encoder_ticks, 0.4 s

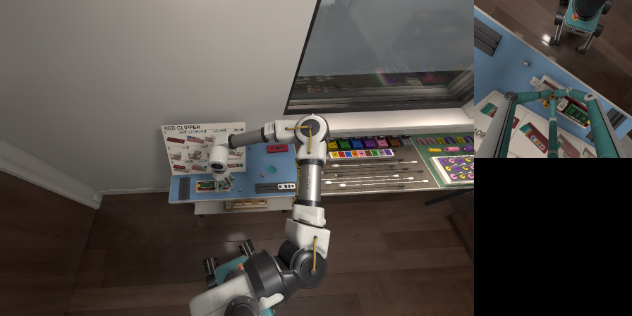R joints 119 34 -129 106 -76 62 167, 479 -105 57, 1 0 -100, 26 97 1, 7, tips 0 -10 198, 8 4 199, -10 5 198. Torso joints 306. Base. Head -22 60. Camera 99 -32 1011, 46 -19 -87, -38 -92 0
3398,2438,581,3258,1179,2749,3945,7,0,-10,198,8,4,199,-10,5,198,306,0,0,2048,1792,2732

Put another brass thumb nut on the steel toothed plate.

3397,2437,580,3254,1181,2747,3953,6,0,-11,198,9,4,200,-10,5,198,306,0,0,2048,1793,2732
